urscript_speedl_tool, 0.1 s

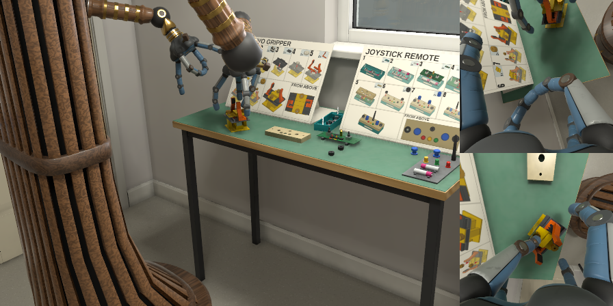R 17 540 1826, 0 100 0, -99 0 -12, 75, tips 0 0 178, 95 0 179, 0 95 179, -94 0 179. L -128 481 2054, 57 79 -23, -38 0 -92, 0, tips 0 8 162, 131 0 169, 0 -8 162, -131 0 169. Base. Camera 629, -2 37 93, 100 6 0

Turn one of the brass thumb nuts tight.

speedl(in_tool([0.000, 0.000, 0.000, 0.03, 0.02, -2.07]), a=5) # right
rq_move(158) # right
set_thumb([0.000, 0.000, 0.000]) # right
set_index([0.000, 0.000, 0.000]) # right
set_middle([0.000, 0.000, 0.000]) # right
set_ring([0.000, 0.000, 0.000]) # right
speedl(in_tool([0.000, 0.000, 0.000, 0.00, 0.00, 0.00]), a=5) # left
rq_move(255) # left
set_thumb([0.000, 0.000, 0.000]) # left
set_index([0.000, 0.000, 0.000]) # left
set_middle([0.000, 0.000, 0.000]) # left
set_ring([0.000, 0.000, 0.000]) # left
set_base([0.000, 0.000, 0.00])
